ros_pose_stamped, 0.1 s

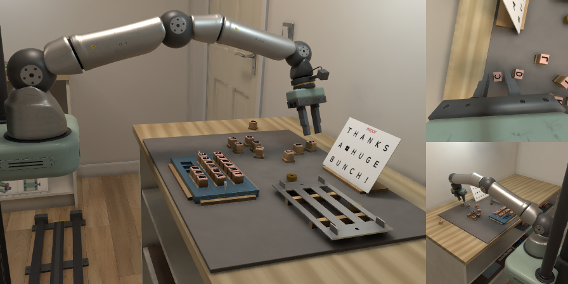R 783 -119 70, 10 -37 -92, -96 -27 0, 34. Base. Camera 140 -1156 411, 30 90 -31, 95 -30 3
pose: {position: {x: 0.7829, y: -0.1195, z: 0.0701}, orientation: {x: 0.780, y: -0.595, z: 0.155, w: 0.117}}
gripper: {position: 0.0340}
base: {forward: 0.0000, left: 0.0000, turn_left: 0.000}

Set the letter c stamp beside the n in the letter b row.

pose: {position: {x: 0.7829, y: -0.1193, z: 0.0530}, orientation: {x: 0.779, y: -0.593, z: 0.161, w: 0.123}}
base: {forward: 0.0000, left: 0.0001, turn_left: 0.000}
